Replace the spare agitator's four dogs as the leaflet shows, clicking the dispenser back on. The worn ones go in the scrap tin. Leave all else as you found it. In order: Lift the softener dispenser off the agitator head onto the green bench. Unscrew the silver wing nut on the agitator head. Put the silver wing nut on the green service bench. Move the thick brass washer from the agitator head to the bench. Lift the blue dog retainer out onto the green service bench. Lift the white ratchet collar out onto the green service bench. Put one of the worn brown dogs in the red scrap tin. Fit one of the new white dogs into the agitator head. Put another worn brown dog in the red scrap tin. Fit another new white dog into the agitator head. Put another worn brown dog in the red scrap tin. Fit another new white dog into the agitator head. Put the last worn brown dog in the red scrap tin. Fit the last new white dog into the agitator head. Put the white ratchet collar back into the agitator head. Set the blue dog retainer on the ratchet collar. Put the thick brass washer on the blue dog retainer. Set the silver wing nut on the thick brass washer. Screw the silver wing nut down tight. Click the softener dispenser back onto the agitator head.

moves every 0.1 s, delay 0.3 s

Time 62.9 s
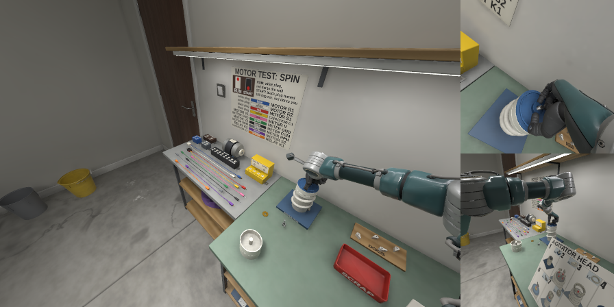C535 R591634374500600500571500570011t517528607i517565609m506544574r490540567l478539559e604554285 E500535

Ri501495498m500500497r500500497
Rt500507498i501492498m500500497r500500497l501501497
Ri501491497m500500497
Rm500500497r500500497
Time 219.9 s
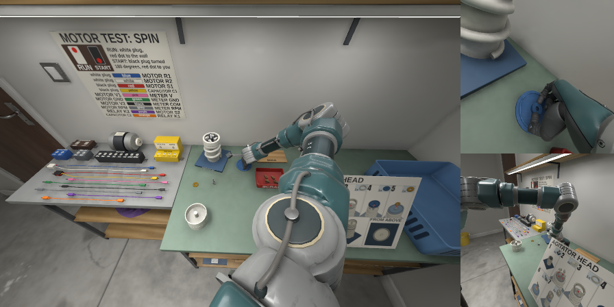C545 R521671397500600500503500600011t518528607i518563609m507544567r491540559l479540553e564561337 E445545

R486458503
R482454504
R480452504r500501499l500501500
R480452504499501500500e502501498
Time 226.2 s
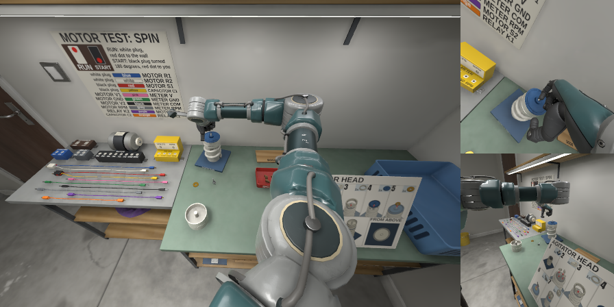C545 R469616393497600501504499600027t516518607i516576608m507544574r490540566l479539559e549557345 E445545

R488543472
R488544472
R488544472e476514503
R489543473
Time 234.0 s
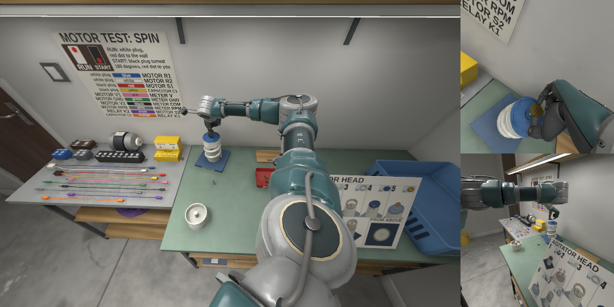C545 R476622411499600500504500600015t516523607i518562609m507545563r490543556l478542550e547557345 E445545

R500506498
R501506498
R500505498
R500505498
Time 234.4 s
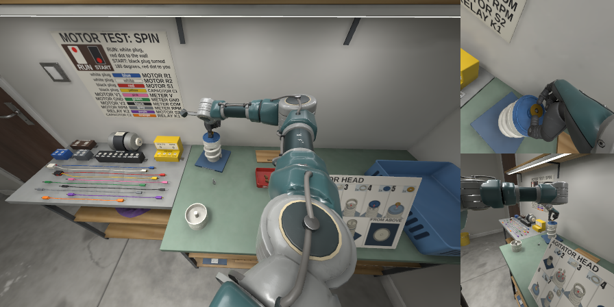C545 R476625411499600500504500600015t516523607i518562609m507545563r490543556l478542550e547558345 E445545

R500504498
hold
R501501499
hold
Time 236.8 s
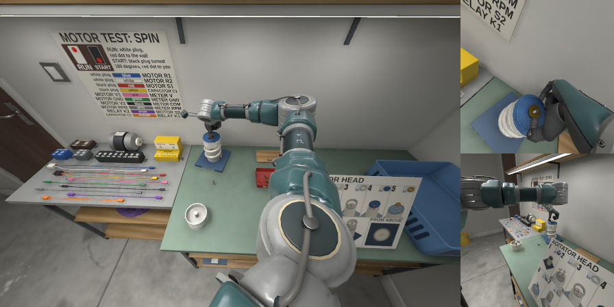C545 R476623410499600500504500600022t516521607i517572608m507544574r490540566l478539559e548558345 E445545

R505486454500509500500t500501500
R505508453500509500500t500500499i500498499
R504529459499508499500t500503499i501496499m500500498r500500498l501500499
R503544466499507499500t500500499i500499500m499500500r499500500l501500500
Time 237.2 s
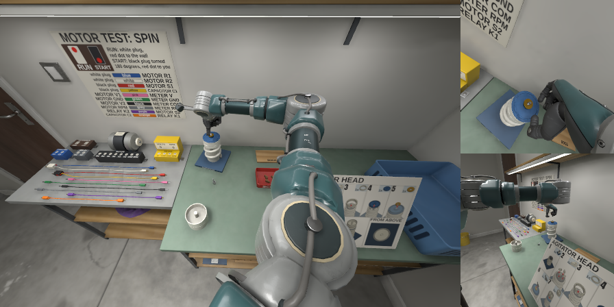C545 R477613398499600501513500599018t517523607i517569608m507544574r490540566l478539559e553556343 E445545

R503549471500506500500t500502500i500502500r500500501
R503550472500506500500r500500501l500500501e489507504
R503550472500505500500m500500501
R502548472500505500500
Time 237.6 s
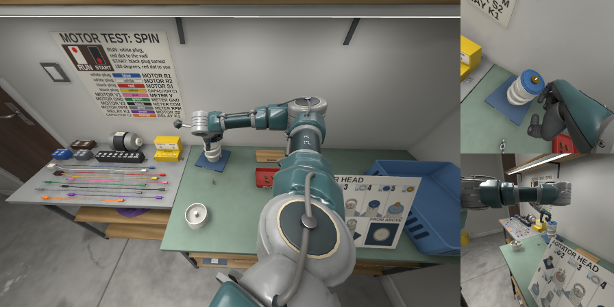C545 R478629384499600500524500597016t517524606i517567607m506544573r490540566l479539559e552559343 E445545

R503549473499505500500
R503548475500505500500
R503545479500504500500
R502537486
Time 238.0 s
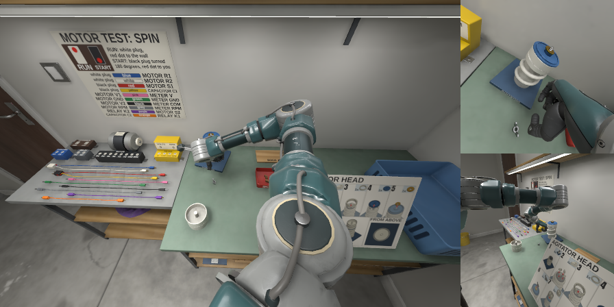C545 R479647374500600500530500595016t517526606i517569607m506544574r490540566l479539560e548562345 E445545

R501527493500501500500e485508502
R500514497e492504501
hold
hold
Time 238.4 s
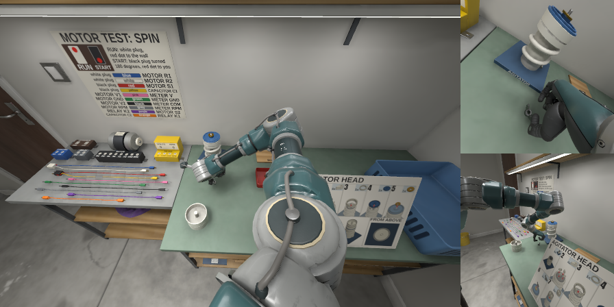C545 R480666367500600500535500594016t517526606i517569607m506544574r490540566l479539560e539570346 E445545

hold
R500499499
hold
hold
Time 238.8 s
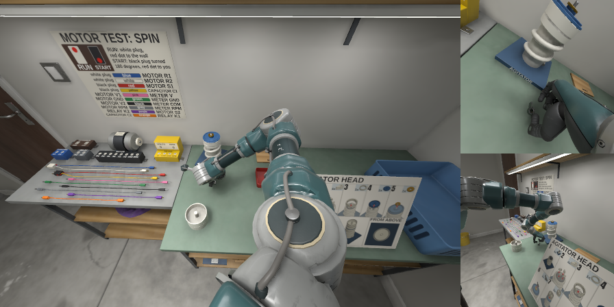C545 R480667367500600500535500594016t517526606i517569607m506544574r490540566l479539560e539570346 E445545

hold
R500505498500501500500
R500511498
R500514499500501500500
R500512499
R500511499
R500510499
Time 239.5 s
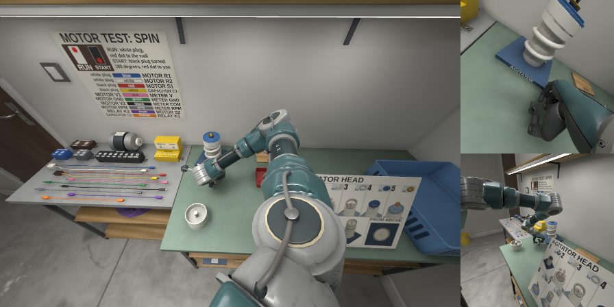C545 R480669366500600500536500593016t517526606i517569607m506544574r490540566l479539560e538572346 E445545

R500506499
Ri500500501
hold
Rt501499501
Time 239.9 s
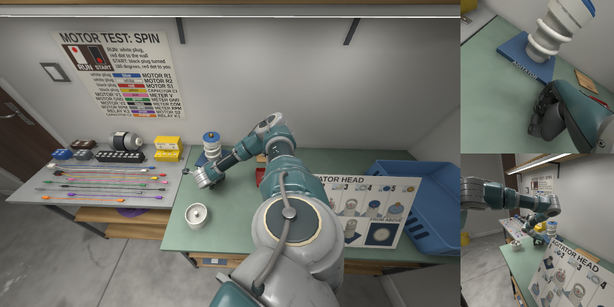C545 R480674367500600500536500593016t517526606i517569607m506544574r490540566l479539560e535574346 E445545

Rt501502501i500498501
Rt501504501i500496501
Ri500496501
Ri500496500
Rt500502500i500496500
Rt500502500i500496500
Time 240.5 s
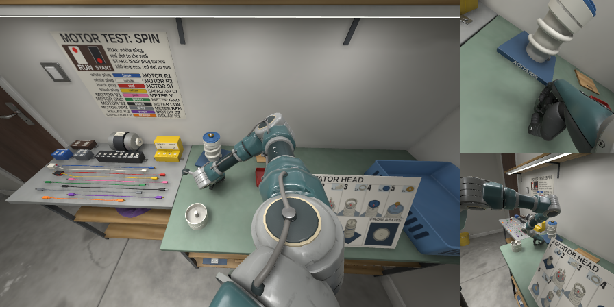C545 R480674367499600500536500593012t517528606i518566607m506544574r490540566l479539560e535574347 E445545

Rt500502500i500496501
Rt500503501i500496501
Rt500503501i500496501
R501502497500500499500t501499500i500500501
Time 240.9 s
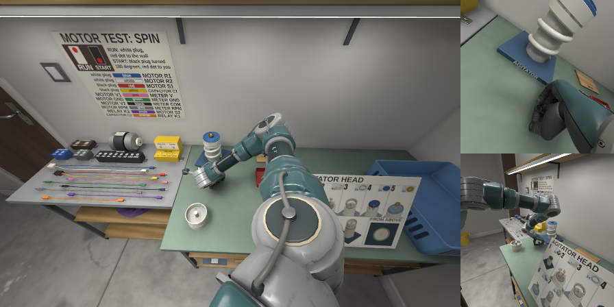C545 R480675367499600500536500593008t517530606i518562607m506544574r490540566l479539560e535574346 E445545

Rt501502499i500498499m500500499r500500499l500500499
Rt501505497i501495497m500500497r500500497l500500497
Rt501507497i501494497l501500497
Rm500500497r500500497
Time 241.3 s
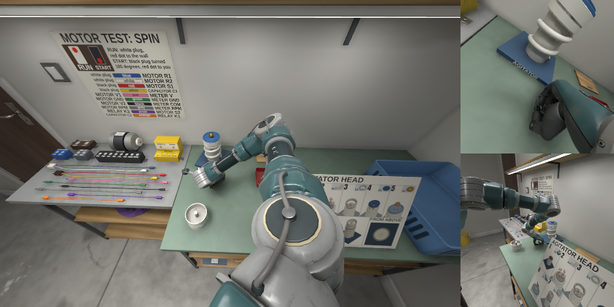C545 R480674367500600500537500593006t517531606i518560608m506544574r490540566l479539560e535574346 E445545

Rt500507497i501493497m500500497r500500497l501501497
Rm500500497
Rm500500497r500500497
R501501498m500500497r500500497l500500498
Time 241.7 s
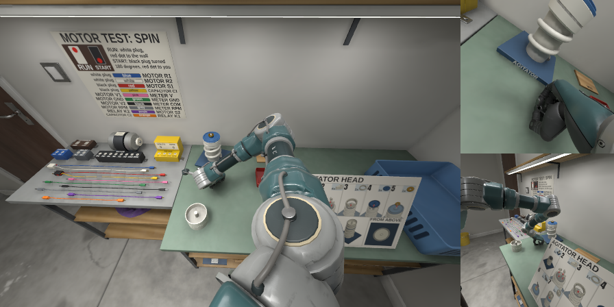C545 R480675367500600500536500593004t517533606i518560607m506544570r490540562l479539556e535574346 E445545

R501500498
R501497498t501506497m500500497r500501497l500500498
R500492498
R500486499
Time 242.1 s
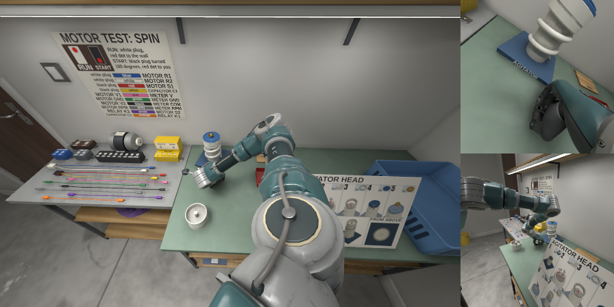C545 R480675367500600500536500593004t517533606i518560607m506544567r490540559l479540554e535574346 E445545

R500479499m500501498r499501499l500501499
R500473501
R499466505e512482501
R499460511500501500500i501492497r500501499l500501499
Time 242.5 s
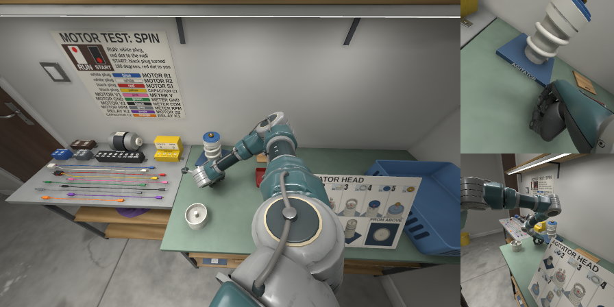C545 R480671366500600500536500593004t518533606i518560607m506544564r490541557l479540552e536573346 E445545

R498455516
R499453518500501500500
R499451520500501500500
R498451520
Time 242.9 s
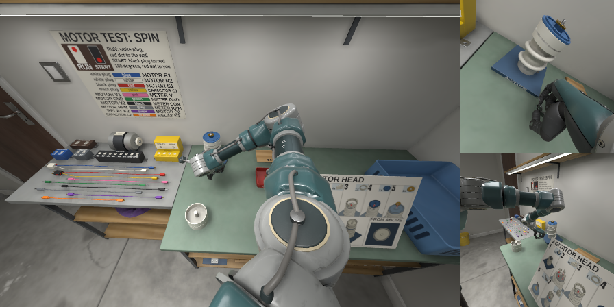C545 R480656370500600500537500593005t518533606i518560607m506545563r490542556l478541551e541567346 E445545

R497451520500501500500
R498452520
R498454523
R497458527500501500500e498489502
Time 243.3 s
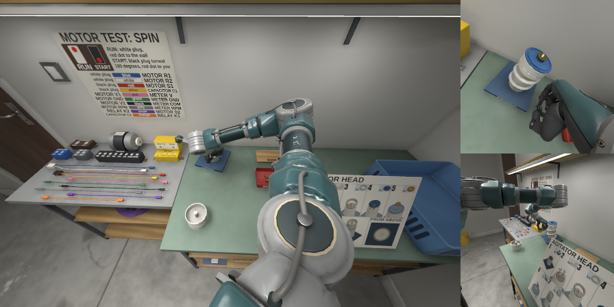C545 R479636379500600500538500593005t518533606i518560608m506545563r490542556l478542551e547561345 E445545

R496469535501502500500
R495483542501502500500
R495498545
R496507542500501500500
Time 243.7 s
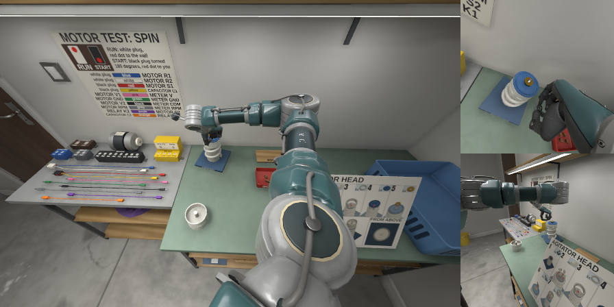C545 R478618390500600499539501592005t518533606i518560608m506545563r490542556l478542551e548557345 E445545

R498515527501501500500
R499518510
R500513500
hold
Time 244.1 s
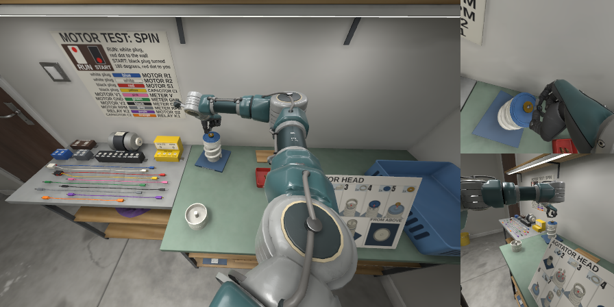C545 R476619409500600499541501591005t518533606i518560608m506545563r490542556l478542551e539557347 E445545

hold
hold
hold
hold
hold
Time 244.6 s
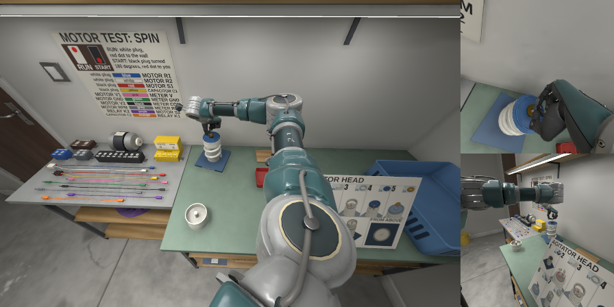C545 R476622410500600500541500591005t518533606i518560608m506545563r490542556l478542551e539558347 E445545

R502502498
R502505498500502500500
R502505498500507500500
R500502498500512500500
R499501498500515500500
R499501498500517500500
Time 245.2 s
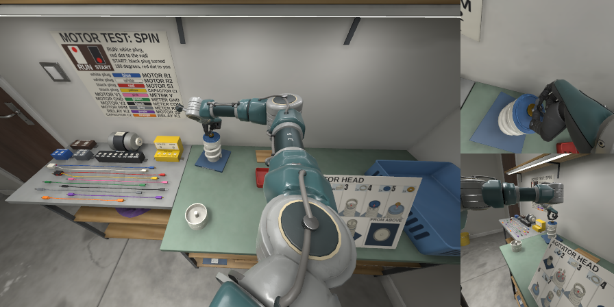C545 R476624409500600500543500590005t518533606i518560608m506545563r490542556l478542551e538559348 E445545

R500501499500518500500e481500502
R500501498500518500500
R500500498500517500500
R500501498500515500500
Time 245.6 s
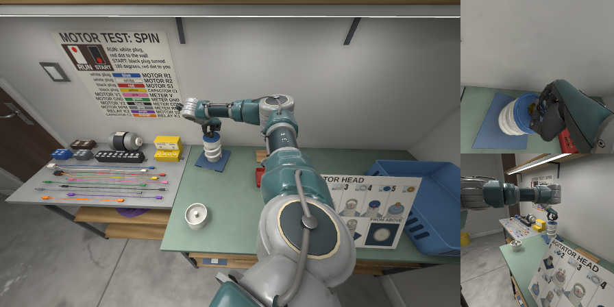C545 R476625409500600500562500578005t518533606i518560608m506545563r490542556l478542551e531560349 E445545

R500500498500509499500
hold
R500500498500501500500
hold
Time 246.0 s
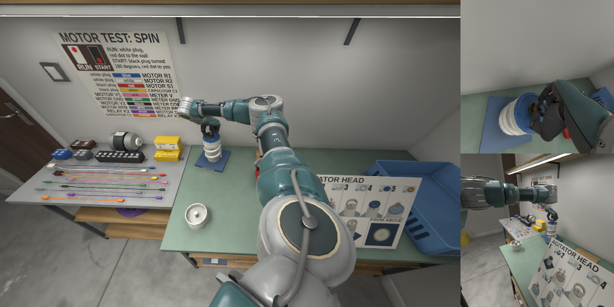C545 R476626409500600500578500562005t517533606i518560608m506545563r490542556l478542551e525560349 E445545

hold
hold
hold
hold
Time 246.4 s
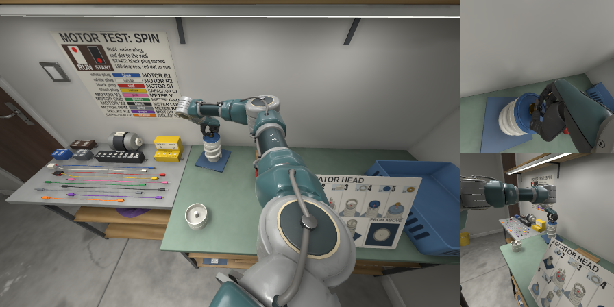C545 R476626410500600500579500561005t517533606i518560608m506545563r490542556l478542551e525560349 E445545

Rt500503499i501496498
Rt500500501i500499500
Rt500499500i500501500
Rt500498500i500502500
Rt500497500i500502500
R501499498t500497500i500503500
Rt500492500i499509500m500499504r500500503l500499503
Rt499488501i498514499m500498507r500499504
Rt498485505i497517504m500498508r500498507l501498506
Rt497484512i498517513m500500506l500499504
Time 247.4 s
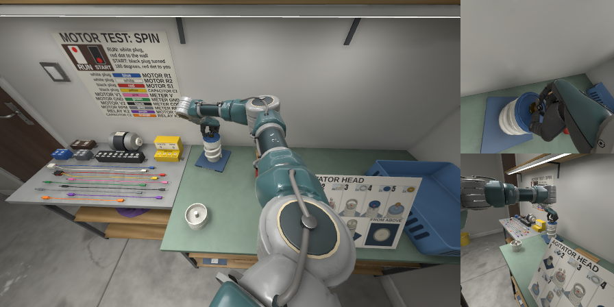C545 R476626409500600500579500561010t517529606i518564608m506545563r490542556l478542551e525560349 E445545

Rt499486515i499513515m500501504r500500504l500500503
Rm500501503r500500502l500500502
Ri500502504r500500502
hold
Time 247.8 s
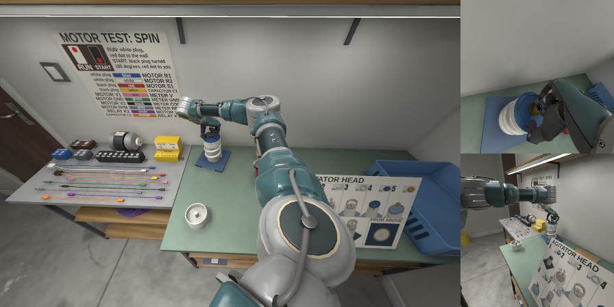C545 R476626409500600500579500561038t515511615i515585617m506543572r490540563l478540557e525560349 E445545

Rt500498501r500500502l501500501
hold
R500497498t501497500l501500501
R500491498
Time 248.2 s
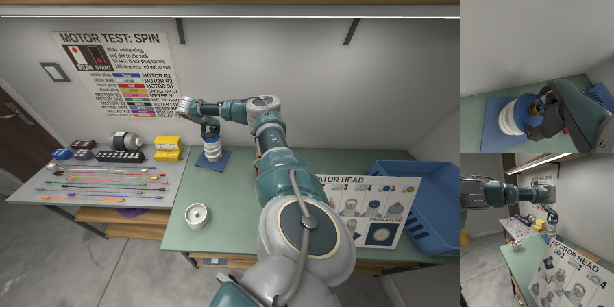C545 R476626410500600500579500561046t515506623i515590624m506544574r490541565l478539558e525560349 E445545

R500485498501498500500t499497499
R500482497501494500500t499500500
R501485495500486500500t500501500
R501491493500477500500
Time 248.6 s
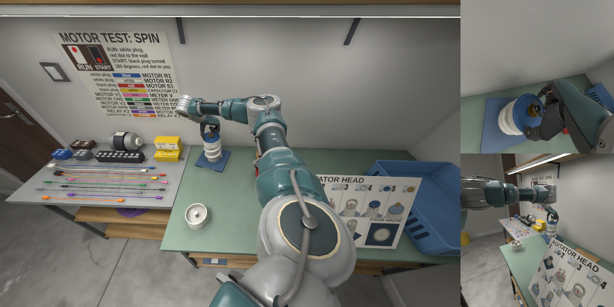C545 R476624409500600500579500561048t515503623i515589624m506544574r490541566l479539559e525560349 E445545

R502494493500470500500
R502495493500468500500e533495495
R501495493500467500500e533495493
R501496492500467500500
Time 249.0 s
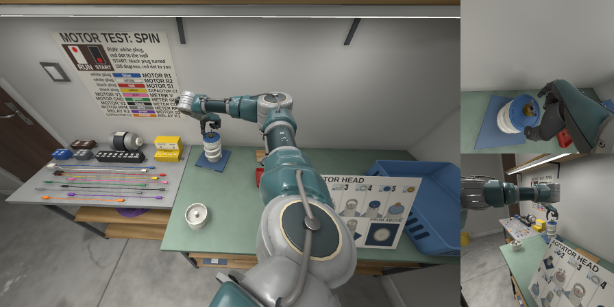C545 R476619408500600500562500579048t515504623i515589624m506544574r490541566l479539559e532558348 E445545

R501496492500467500500
R501496492500468500500
R501496492500468500500
R502496492500467500500
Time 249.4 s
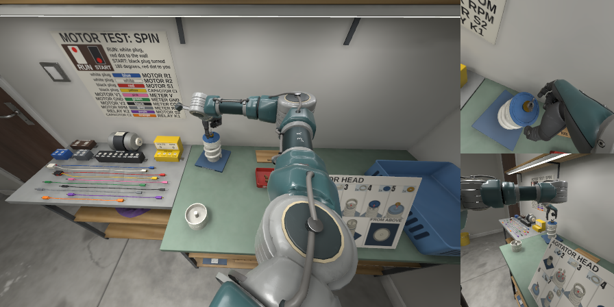C545 R477617405500600500519500598048t515504623i515589624m506544574r490541566l479539559e546556346 E445545

R502497493500471501500
R501502495500478501500
R500508496500486500500
R500513497500493500500
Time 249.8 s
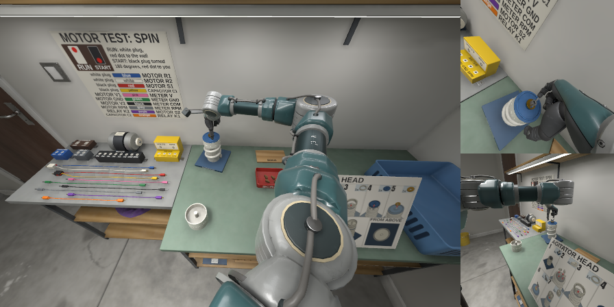C545 R477616403500600500472500596047t515504623i515589624m506544574r490541566l479539559e557556341 E445545

R502512500
R504506503
R506501503
R508499502
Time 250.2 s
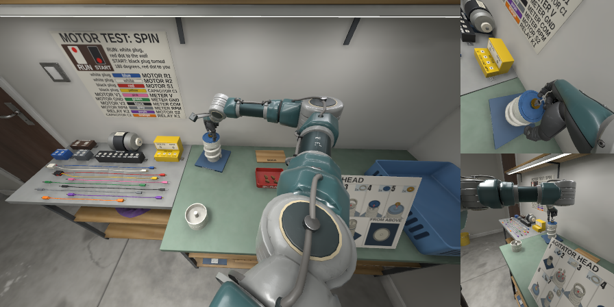C545 R477620402500600500456500590047t515504623i515589624m506544574r490541566l479539559e560557340 E445545

R509499501
R510499500
R512499498
R513499495i499499500
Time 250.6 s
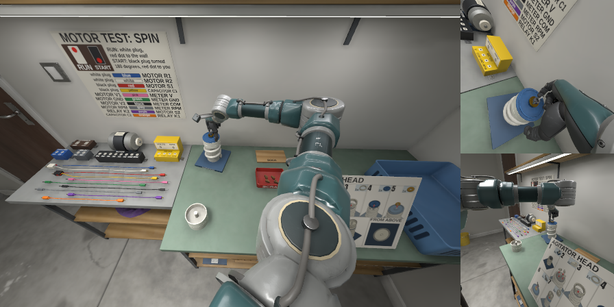C545 R479620403499600500456500590048t515504623i516590624m506544574r490541566l479539559e561557339 E445545

R511499492
R508499488i499496500
R504499486
R500500486i500495500
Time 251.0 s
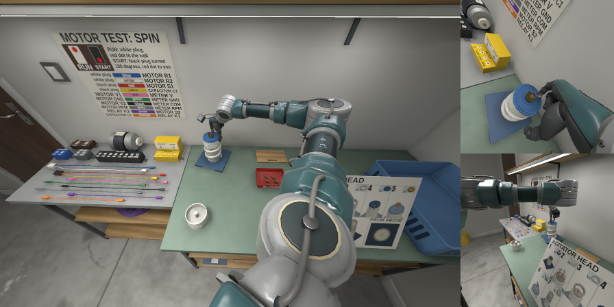C545 R484620402499600500456500590049t515504623i515592624m506544574r490541566l479539559e565557337 E445545

R496500487i500495501
R493499488i500494501
R490499490
R487499493i502495500
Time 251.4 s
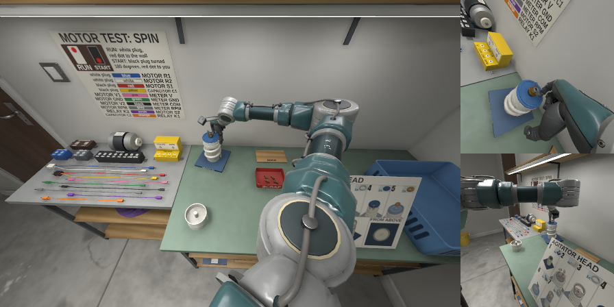C545 R484621398499600500456500590048t515504623i514591623m506544574r490541566l479539559e567557335 E445545

R486500497i502497500
R486500501
R489500505i502501500
R492499509i502503500
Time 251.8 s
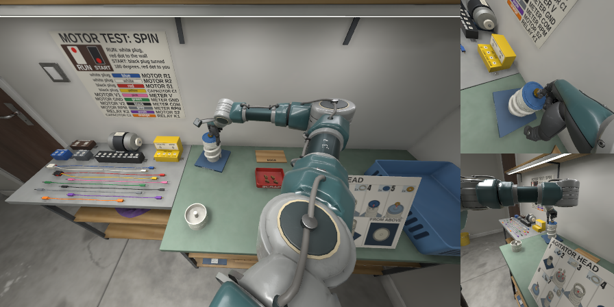C545 R480620396499600500457500590046t515504623i514586624m506544574r490541566l479539559e565557336 E445545

R495499511i502505500
R499499511i501507500
R503500510i500508500
R507500509i500508500
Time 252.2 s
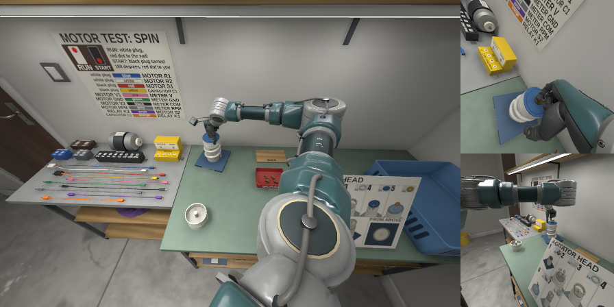C545 R476620399499600500456500590044t515504623i516583624m506544574r490541566l479539559e561557340 E445545

R510499507i499506500
R513499504i498505499
R514499500
R514499496i497502499
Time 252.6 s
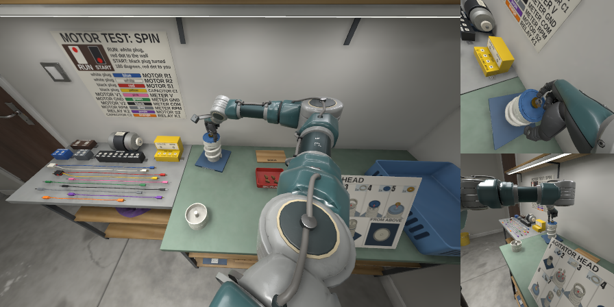C545 R478621403499600500456500590047t515504623i517589625m506544574r490541566l479539559e560557340 E445545

R512499492i497499500
R509499490i498497500
R505499488i499495501
R502500486i499493501
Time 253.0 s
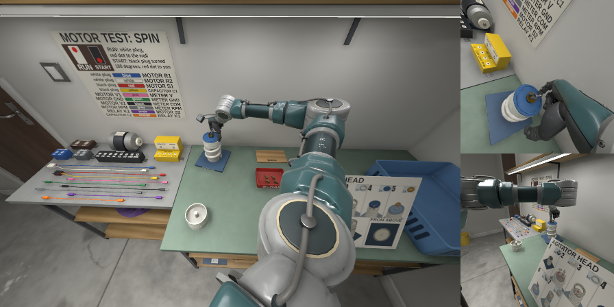C545 R484621403499600500456500590050t515504623i515595623m506544574r490541566l479539559e565557337 E445545

R498500486i500492501
R495500487i500492501
R491499489i501492500
R488499492i502493500
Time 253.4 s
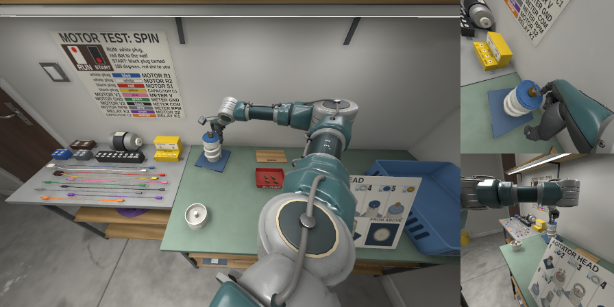C545 R485621399499600500456500590050t515504623i513594624m506544574r490541566l479539559e567557336 E445545

R486499495
R486499499
R489500501i503500501
Ri503502501
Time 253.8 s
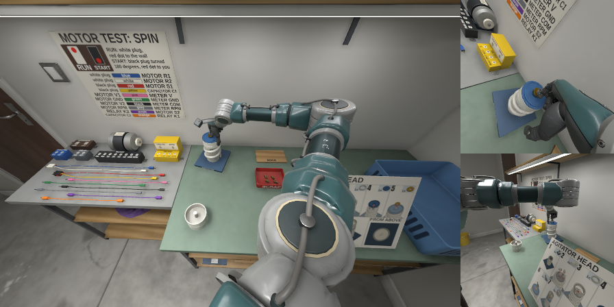C545 R480621396500600500457500590045t515504623i513585624m506544574r490541566l479539559e565557337 E445545

Ri502504501
Ri501505500
Ri501506500
Ri500506499
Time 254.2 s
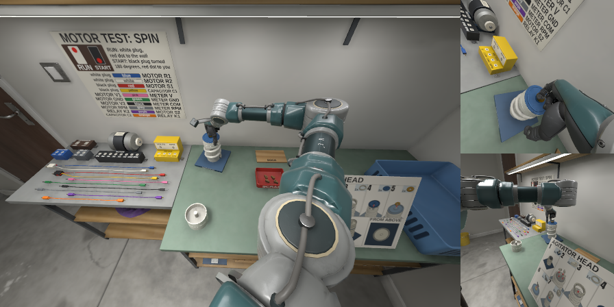C545 R478621397500600500456500590045t515504623i516584625m506544574r490541566l479539559e563557338 E445545

R499499499i500506499
R497499502i499505499
R495499506i499505499
R496499510
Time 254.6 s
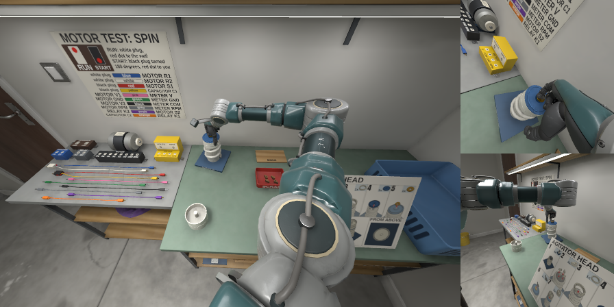C545 R478621397499600500456500590046t515504623i516587624m506544574r490541566l479539559e563557338 E445545

R499499511i500505500
R504499511
R507499509i499505500
R510499507
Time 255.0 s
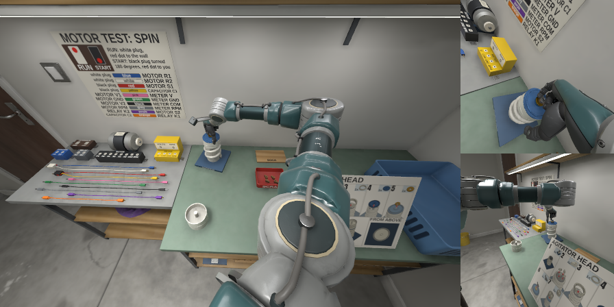C545 R476621400500600500456500590047t515504623i516588624m506544574r490541566l479539559e561557340 E445545

R512499504i498502499
R513499500
R513499496i498499499
R511500492i499498500
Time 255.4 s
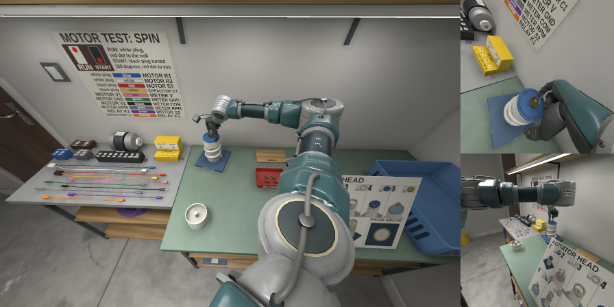C545 R479621404499600500456500590049t515504623i516592624m506544574r490541566l479539559e561557339 E445545

R510499490i499496500
R506499488i499495501
R502499486i499494501
R497500486i500493501
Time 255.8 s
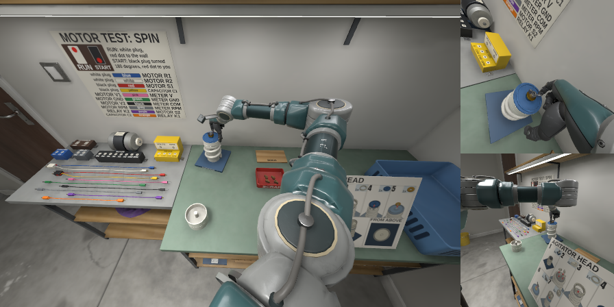C545 R484621402499600500456500590050t515504623i515594623m506544574r490541566l479539559e565557337 E445545

R494500487i501493501
R492500489i501493501
R489500491i502493501
R487499495
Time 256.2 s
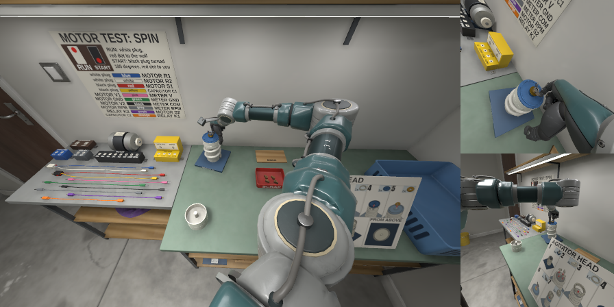C545 R484621398499600500456500590049t515504623i513592624m506544574r490541566l479539559e567557335 E445545

R485499498i502497500
R487500503i502500500
R489500507i502502500
R493500509i502504500
